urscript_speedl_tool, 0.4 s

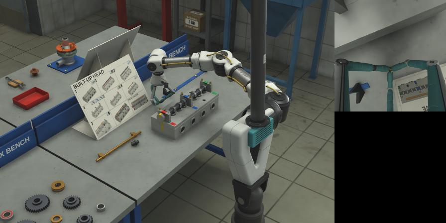R -65 1365 2154, 0 100 0, -100 0 -2, 5, tips 0 -9 166, 8 5 167, -8 4 167. Base. Camera 1388, -1 54 84, 100 2 0

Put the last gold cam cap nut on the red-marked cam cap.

speedl(in_tool([0.132, 0.000, -0.120, -0.01, 0.02, -2.06]), a=5)
rq_move(255)
set_thumb([0.000, 0.000, 0.000])
set_index([0.000, 0.000, 0.000])
set_middle([0.000, 0.000, 0.000])
set_base([0.000, 0.000, 0.000])
